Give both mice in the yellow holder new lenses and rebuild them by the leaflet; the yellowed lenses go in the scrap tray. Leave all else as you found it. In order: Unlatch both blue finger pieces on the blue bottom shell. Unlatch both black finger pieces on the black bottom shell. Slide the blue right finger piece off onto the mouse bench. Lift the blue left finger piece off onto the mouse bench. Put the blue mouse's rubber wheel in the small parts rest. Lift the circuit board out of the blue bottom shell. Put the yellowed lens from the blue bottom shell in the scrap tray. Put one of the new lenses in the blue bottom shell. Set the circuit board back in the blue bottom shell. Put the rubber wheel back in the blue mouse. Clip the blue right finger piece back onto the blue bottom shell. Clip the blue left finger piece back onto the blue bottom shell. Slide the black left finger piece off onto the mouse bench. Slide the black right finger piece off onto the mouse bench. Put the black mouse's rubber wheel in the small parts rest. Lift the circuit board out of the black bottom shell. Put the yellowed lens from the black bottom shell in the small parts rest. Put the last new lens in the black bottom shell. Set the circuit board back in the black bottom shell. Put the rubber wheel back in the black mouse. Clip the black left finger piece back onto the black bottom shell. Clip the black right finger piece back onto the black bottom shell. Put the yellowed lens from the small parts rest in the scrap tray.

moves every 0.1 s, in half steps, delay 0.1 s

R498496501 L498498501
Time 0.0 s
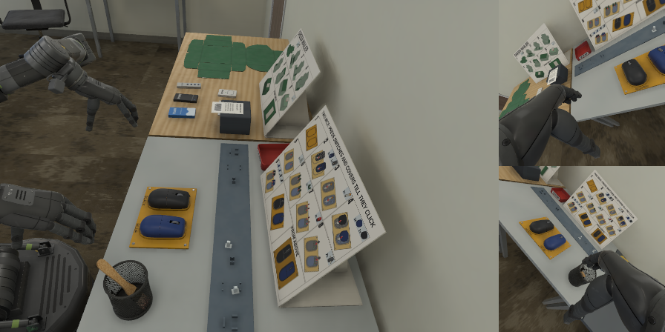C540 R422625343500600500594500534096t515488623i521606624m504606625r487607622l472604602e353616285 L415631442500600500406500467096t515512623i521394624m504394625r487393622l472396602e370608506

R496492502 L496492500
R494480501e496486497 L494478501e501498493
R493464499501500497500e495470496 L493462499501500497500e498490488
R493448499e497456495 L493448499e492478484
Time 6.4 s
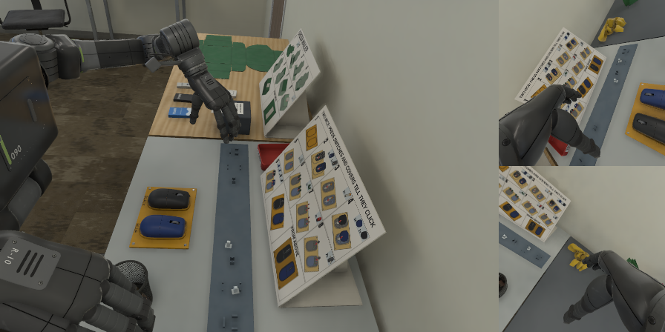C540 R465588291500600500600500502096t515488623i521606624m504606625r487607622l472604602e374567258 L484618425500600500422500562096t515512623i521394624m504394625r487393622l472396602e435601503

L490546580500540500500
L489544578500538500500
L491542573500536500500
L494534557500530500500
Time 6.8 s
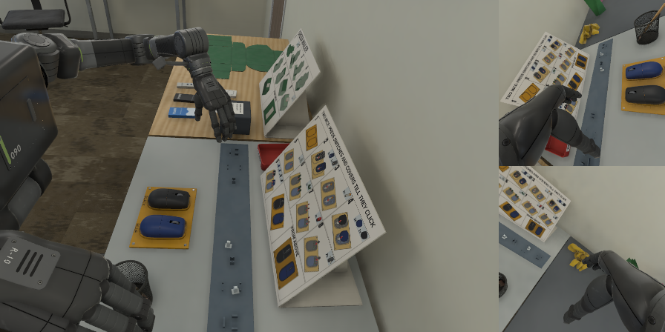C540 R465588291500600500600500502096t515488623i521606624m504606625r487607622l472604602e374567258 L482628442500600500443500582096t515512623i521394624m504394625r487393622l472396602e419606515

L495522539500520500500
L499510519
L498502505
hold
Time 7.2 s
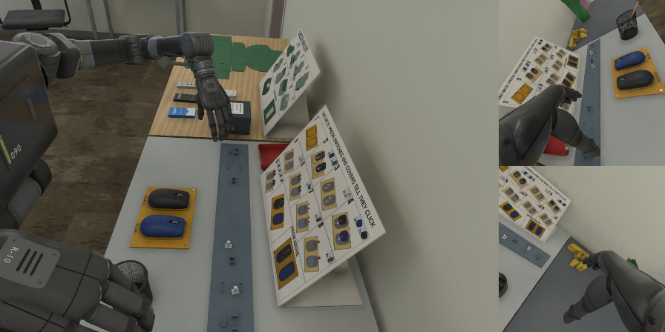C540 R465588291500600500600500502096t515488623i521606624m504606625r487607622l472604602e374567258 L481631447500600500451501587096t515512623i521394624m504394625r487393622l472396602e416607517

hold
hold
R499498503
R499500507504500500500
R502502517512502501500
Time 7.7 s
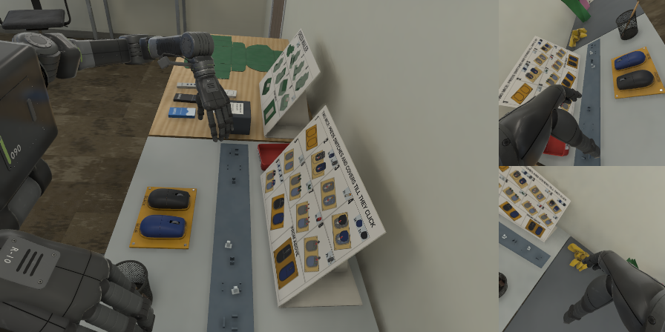C540 R465588291500600501600500502096t515488623i521606624m504606625r487607622l472604602e374568258 L481631447500600500451500587096t515512623i521394624m504394625r487393622l472396602e416607517

R503506528523504501500e501508497
R503506539533506503500e501510497
R502506551542508503500e503516496
R504504563553510506500e502520495
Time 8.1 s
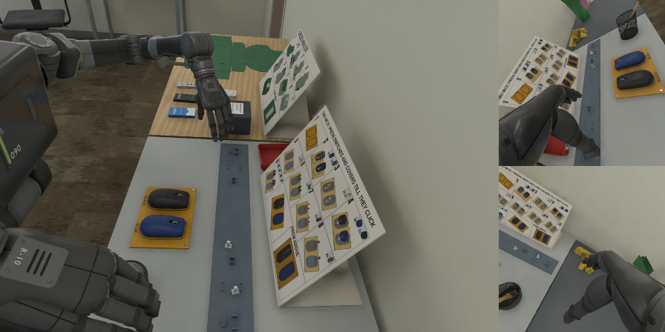C540 R465589298499598518600501499096t515488623i521606624m504606625r487607622l472604602e374569258 L481631447500600500451500587096t515512623i521394624m504394625r487393622l472396602e416607517

R504500572563512508500e504522495
R504492577572516512500e506528495
R504480581580518519500e508530494
R506470580588520526500e511530494
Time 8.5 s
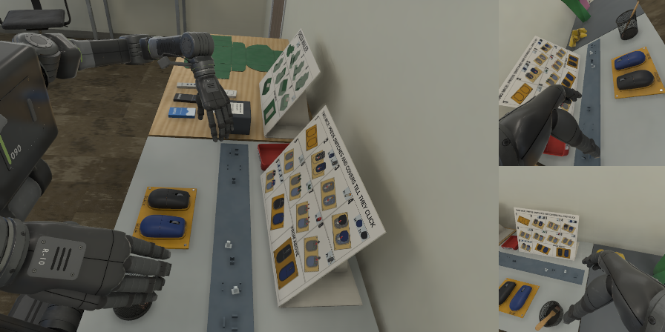C540 R466588316495577564599513492096t515488623i521606624m504606625r487607622l472604602e376574257 L481631447500600500451500587096t515512623i521394624m504394625r487393622l472396602e416607517

R510458579597522535500e511530494
R512448570604524543500e513534495
R517438559608526552500e516536496
R525434543613524560500e519538497
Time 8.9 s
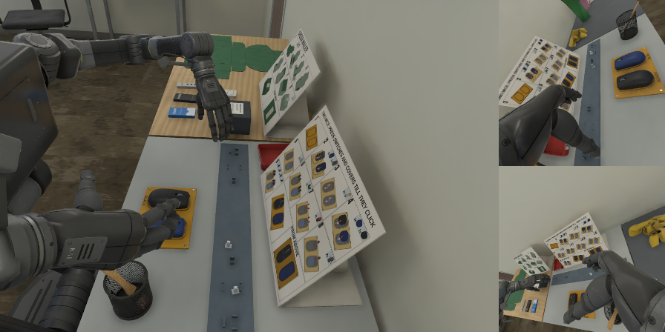C540 R467578330495526596591541494096t515488623i521606624m504606625r487607622l472604602e377579256 L481631447500600500451500587096t515512623i521394624m504394625r487393622l472396602e416607517

R536434526617522572500e521540498
R548444509620520582500e524540499
R558458494620518591500e524540499
R567476481621514597500e527538499
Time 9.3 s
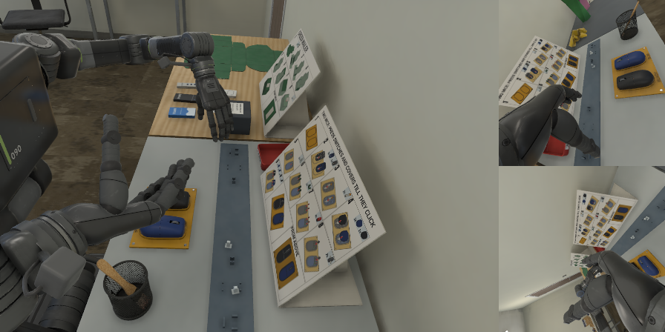C540 R478562333523444579555575537096t515488623i521606624m504606625r487607622l472604602e383589255 L481631447500600500451500587096t515512623i521394624m504394625r487393622l472396602e416607517

R572498474616510597500e528532501
R573520471609510596500
R571536467597516591500
R563550465582522583500
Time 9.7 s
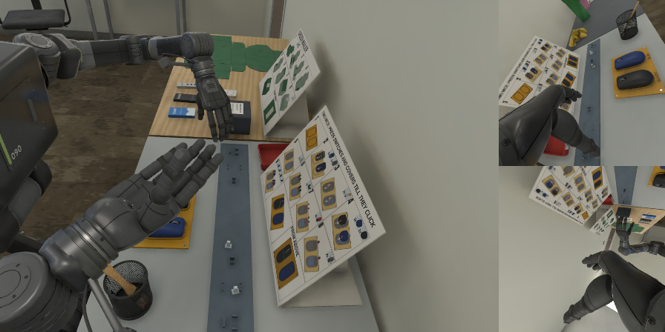C540 R494564325571435525516550585096t515488623i521606624m504606625r487607622l472604602e388595256 L481631447500600500451500587096t515512623i521394624m504394625r487393622l472396602e416607517

R550564462565528577500
R533576464549532572500e503496501
R517588468535532572500
R500606479528528575500
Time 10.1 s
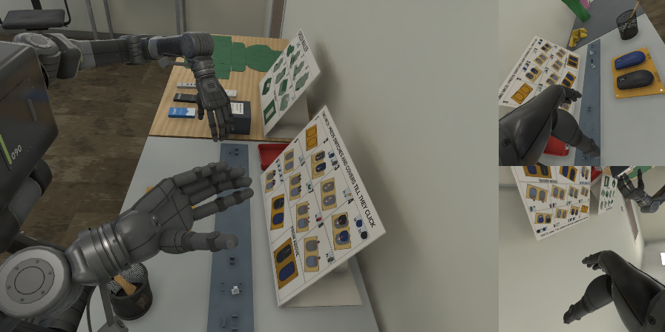C540 R503578318595469492516525595096t515488623i521606624m504606625r487607622l472604602e389595256 L481631447500600500451500587096t515512623i521394624m504394625r487393622l472396602e416607517

R490612489527524578500
R480618504534520582500
R478618523543518586500e535512506
R478612543552518590500e558516515
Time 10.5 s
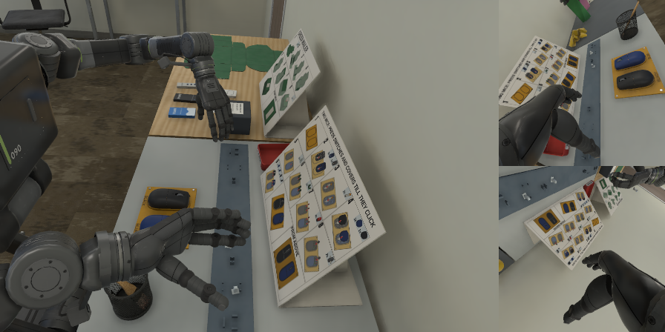C540 R501603316594526477520515597096t515488623i521606624m504606625r487607622l472604602e391595257 L481631447500600500451500587096t515512623i521394624m504394625r487393622l472396602e416607517

R479598563556520590500e572520521
R477580577553520588500e579520526
R476558578544518579500e577514530
R471540574533516571500e570508531
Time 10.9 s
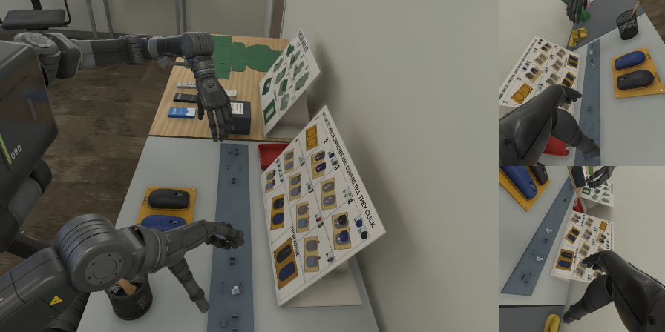C540 R495624328557581486530495595096t515488623i521606624m504606625r487607622l472604602e404599260 L481631447500600500451500587096t515512623i521394624m504394625r487393622l472396602e416607517

R467528567526514563500e561504529
R470518559517512554500e551498525
R471510549513510545500e544496524
R475504538508508537500e535494520
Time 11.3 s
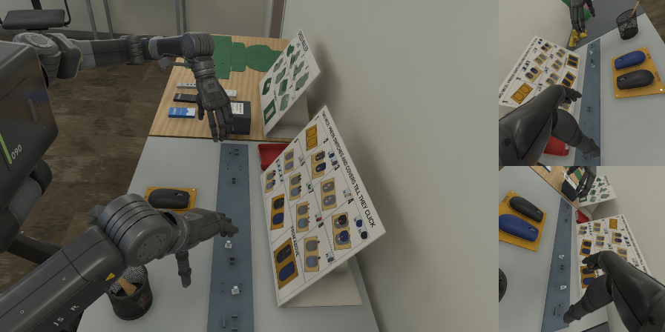C540 R488631342518598497541495591096t515488623i521606624m504606625r487607622l472604602e416600266 L481631447500600500451500587096t515512623i521394624m504394625r487393622l472396602e416607517

R480502526505506527500e527496517
R484500517503502519500e517498511
R491498509
hold
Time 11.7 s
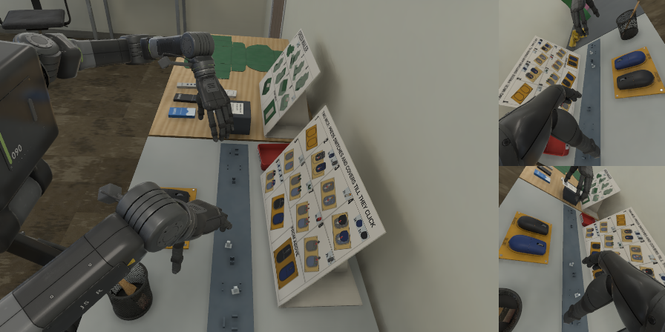C540 R484631347500600500545500590096t515488623i521606624m504606625r487607622l472604602e422599270 L481631447500600500451500587096t515512623i521394624m504394625r487393622l472396602e416607517

R498498501
L498498501
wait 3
R497496499
hold
R497496499500502500500
hold
hold
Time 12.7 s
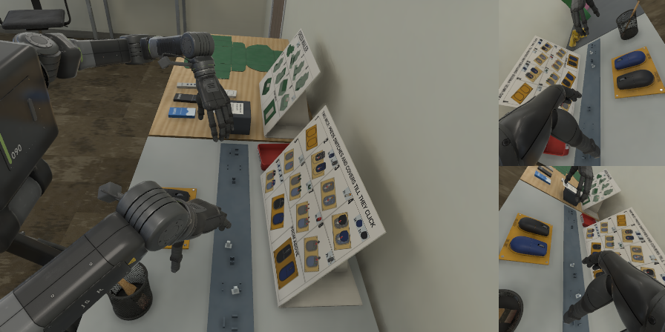C540 R484631347500600500545500589096t515488623i521606624m504606625r487607622l472604602e422599270 L481631447500600500451500587096t515512623i521394624m504394625r487393622l472396602e416607517

hold
Lr500501500
Li501500500m501500500r500518501l500505503
Li502500500r500547490l503533506
Li502500500m502500500r502562461l507560489
Lr503543450l507556460
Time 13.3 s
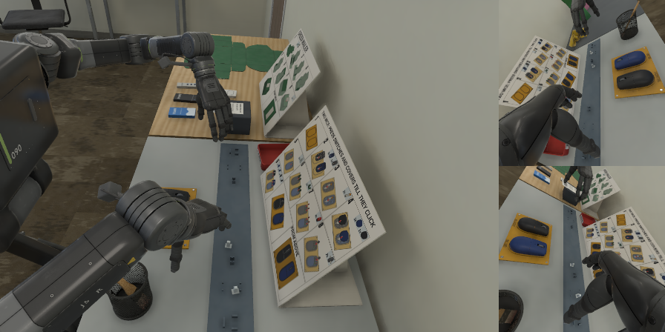C540 R484631347500600500545500589096t515488623i521606624m504606625r487607622l472604602e422599270 L481631447500600500451500587096t515512623i523395624m505394625r487430617l474419609e416607517

Lr502517459l502528455
hold
Lr500500494l501500492
L497498499t500498501i500505501m500502500r500500497l501500496
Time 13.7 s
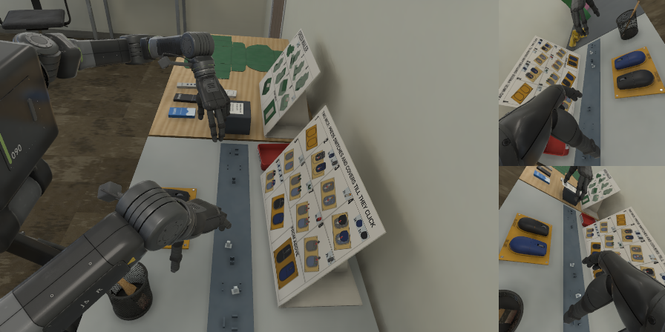C540 R484631347500600500545500589096t515488623i521606624m504606625r487607622l472604602e422599270 L481631447500600500451500587096t515512623i523394624m506394625r490460569l478461564e416607517

L496502488501496502500t500493501i500511501m500508500
L492508472503488505500t500489501i501514501m500512500
L487516453504478507500t500488501i501512500m500512500
L483522437505470509500t500488500i500510500m500512500
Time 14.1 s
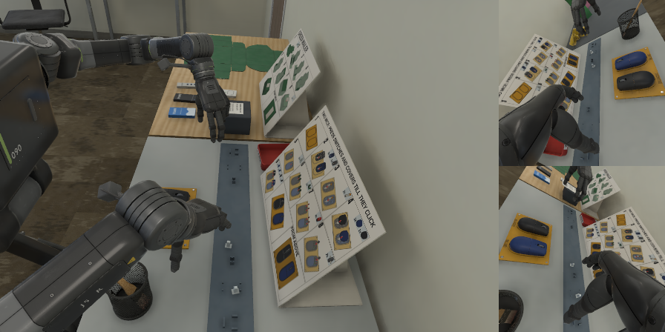C540 R484631347500600500545500589096t515488623i521606624m504606625r487607622l472604602e422599270 L481633444498600501446498584082t515503624i524408626m506404625r490460566l479461560e418608515

L483526428506466511500t500490500i500504500m500510500
L482526426507464512500t500495500i500503500m500505500
L482526426508464511500t500497500m500501500
L482526426507464510500t500488500i499507500m500505500r500499498l500499498
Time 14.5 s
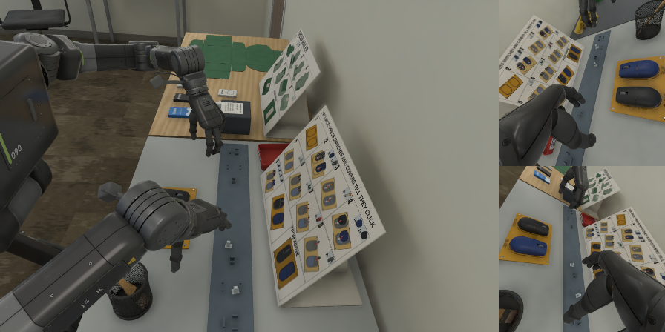C540 R484631347500600500545500589096t515488623i521606624m504606625r487607622l472604602e422599270 L477638430490599503429490569063t515493624i524415626m506414625r490460566l479461560e427611508

L480526427506464511500t500499500i500501500m500501500r500499500l500500499e552510444
L481526429506464511500t500501500i500499500r500500501
L483526428506464511500
L483526428506464511500
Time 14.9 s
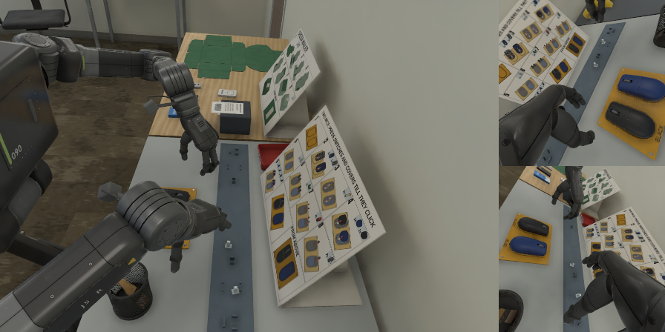C540 R484631347500600500545500589096t515488623i521606624m504606625r487607622l472604602e422599270 L474644415481598504415482549059t515490625i524417626m506416625r490460566l478461559e437613495

L480528427507464512500
L481528429508466511500
L481528429507466510500
L481526429506464511500
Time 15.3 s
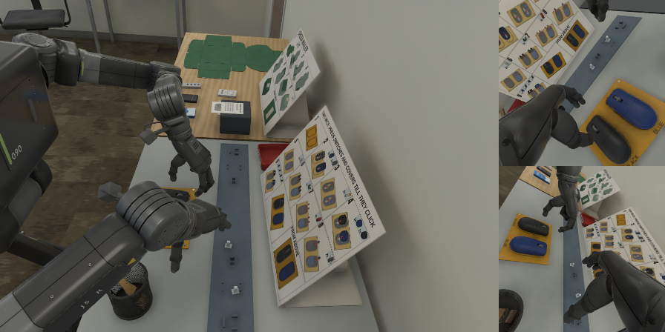C540 R484631347500600500545500589096t515488623i521606624m504606625r487607622l472604602e422599270 L470649401472596503408472526060t515490625i524416626m506415625r490460566l478461559e445617479

L481526429506464511500
L482526435506466511500e521502419
L486532451504476507500e517488446
L492534472502486504500e511482474
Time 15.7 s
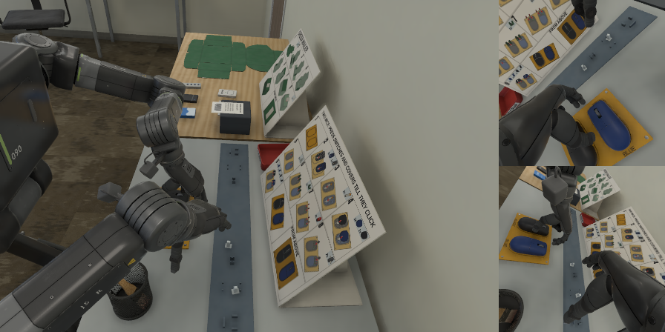C540 R484631347500600500545500589096t515488623i521606624m504606625r487607622l472604602e422599270 L467654388465594500406465505060t515490625i524416626m506415625r490460566l478461559e449619466

L497524490501494502500e506488490
hold
hold
L496498502
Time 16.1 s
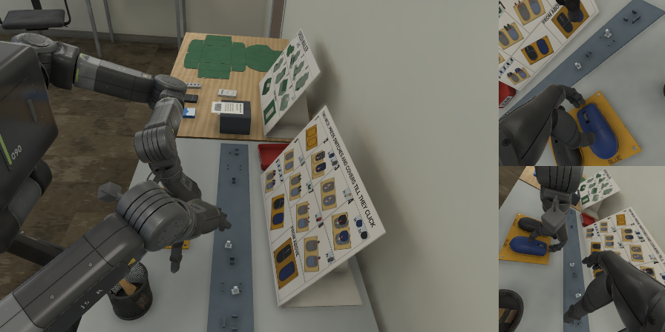C540 R484631347500600500545500589096t515488623i521606624m504606625r487607622l472604602e422599270 L466659384464593499407464498060t515490625i524416626m506415625r490460566l478461559e450617463

hold
L496502502
L497512504501500497500
L495516503
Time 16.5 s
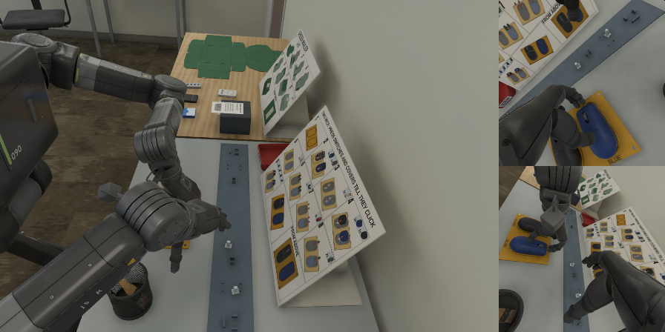C540 R484631347500600500545500589096t515488623i521606624m504606625r487607622l472604602e422599270 L466660384464593499407464499060t515490625i524416626m506415625r490460566l478461559e450617463

L490510503
L489502501
L488498502
L489498501t500501500
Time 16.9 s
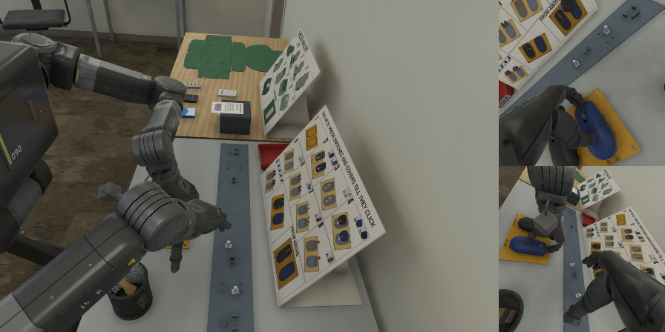C540 R484631347500600500545500589096t515488623i521606624m504606625r487607622l472604602e422599270 L465662384465594499406465498060t515490625i524416626m506415625r490460566l478461559e450618463

L489498501m500501500
L489500501
L488500502i500503500
L488500502m500504500
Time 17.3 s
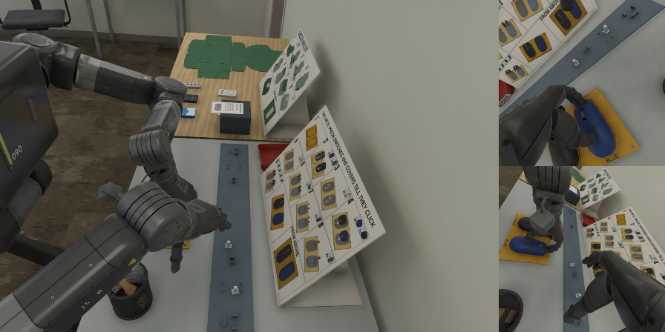C540 R484631347500600500545500589096t515488623i521606624m504606625r487607622l472604602e422599270 L464662384465594499406465498063t515490625i524413625m506413625r490460566l478461559e450618463

Li500505500
L489500501m500506500
Li500507500
Lm500507500
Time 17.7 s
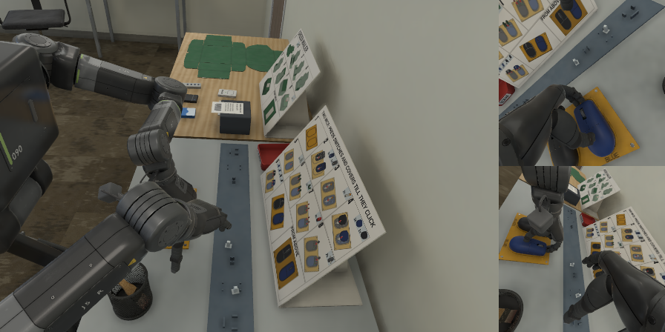C540 R484631347500600500545500589096t515488623i521606624m504606625r487607622l472604602e422599270 L464662384465594499406465498064t515491625i524412625m506412626r490460566l478461559e449618463

Li499508499m500508499
Li499509500m500509499
Lt499501499
Li499509500m500509499
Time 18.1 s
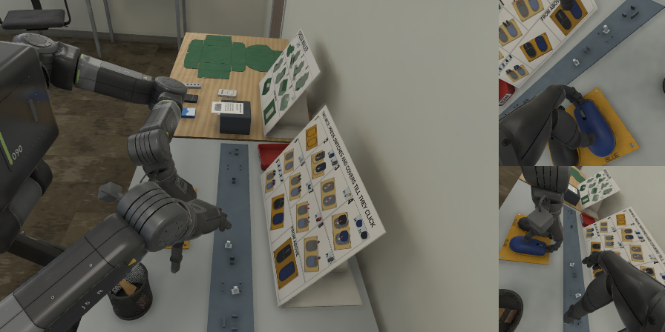C540 R484631347500600500545500589096t515488623i521606624m504606625r487607622l472604602e422599270 L464662384466594499406466498063t515491624i524413625m507413625r490460566l478461559e449618463

hold
L487500500i499509500m500509499
Lt500499501i499509500m499509499
Li499510500m499510499
hold
Lt501499500
Li500511500m500511499
hold
L491502500
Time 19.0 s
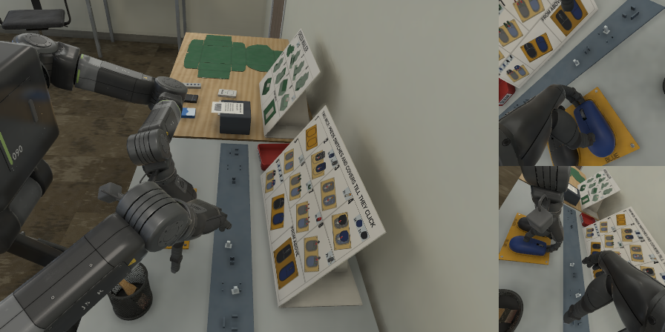C540 R484631347500600500545500589096t515488623i521606624m504606625r487607622l472604602e422599270 L464661384466594499406466498062t515491624i524414625m507414625r490460566l478461559e449618463

L494502501i499511500
L497500499i499511500m499511499
L500500500
L504498500t500498500
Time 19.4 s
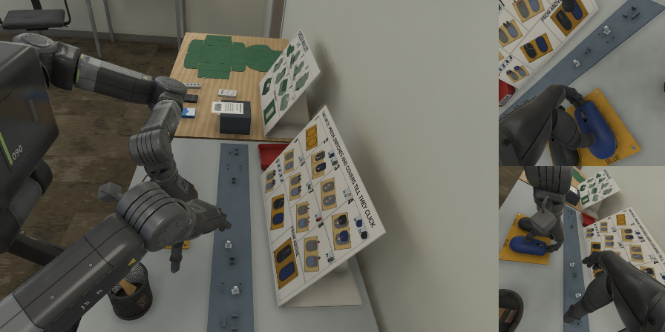C540 R484631347500600500545500589096t515488623i521606624m504606625r487607622l472604602e422599270 L465662384466594499406466498059t515492624i524418626m506418625r490460566l478461559e450618463

L507498501m500506499
L505498502i499505499m500504499
Li500502500m500501500
Lt501497500i500499500m500499500
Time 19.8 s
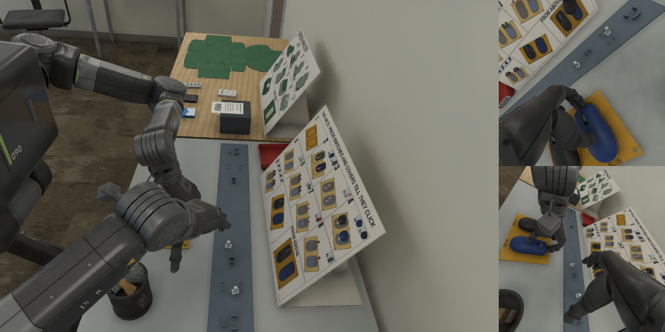C540 R484631347500600500545500589096t515488623i521606624m504606625r487607622l472604602e422599270 L466662384465594499406465499054t515492624i523423625m506423625r490460566l478461559e450618463

Li500498500m500498500
Li500498500m501497500
Li500498500m500496500
Li500496500m500496500
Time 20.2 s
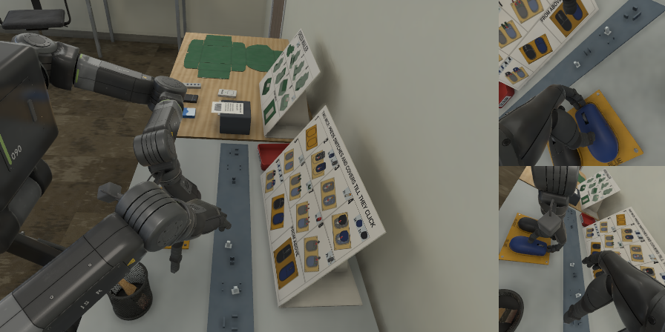C540 R484631347500600500545500589096t515488623i521606624m504606625r487607622l472604602e422599270 L466662384465594499407465499055t516490624i523420625m506420625r490460566l478461559e450618463

L497496504t499501500
Li500497500
hold
Lt500501500m500499501
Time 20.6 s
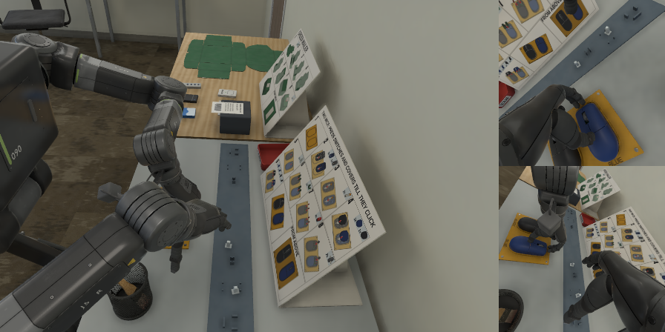C540 R484631347500600500545500589096t515488623i521606624m504606625r487607622l472604602e422599270 L466661385465594499406465499059t515490624i523416625m506416625r490460566l478461559e450618463

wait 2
L498494501
L498490501
L498484501e506484499
L498482505e507474505
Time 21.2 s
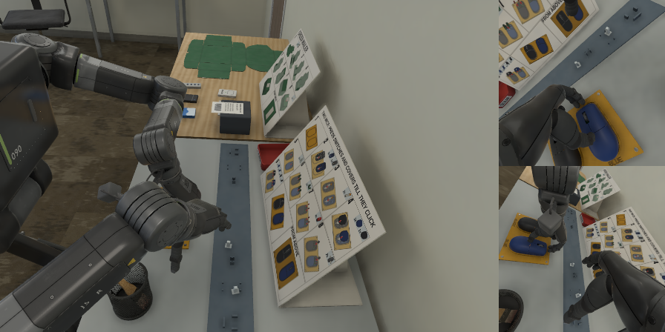C540 R484631347500600500545500589096t515488623i521606624m504606625r487607622l472604602e422599270 L466660385465594499406465499060t515491624i523416625m506415626r490460566l478461559e450617463

L498484522e507468521
L497488542e499476541
L497490567e489486560
L498486582e479490576
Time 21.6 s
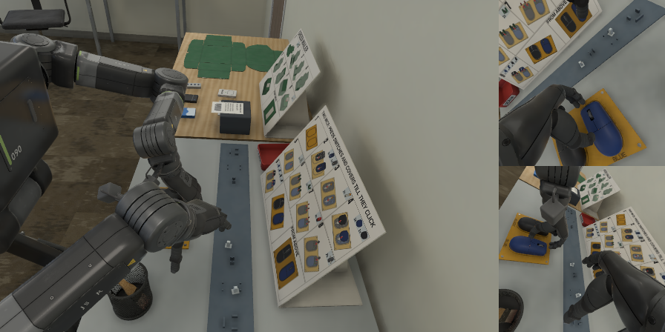C540 R484631346500600500545500589096t515488623i521606624m504606625r487607622l472604602e422599270 L466658388465594499406465498060t515491624i523416625m506415626r490460566l478461559e451613467

L496486588
L495490581
L498504560
L498518535
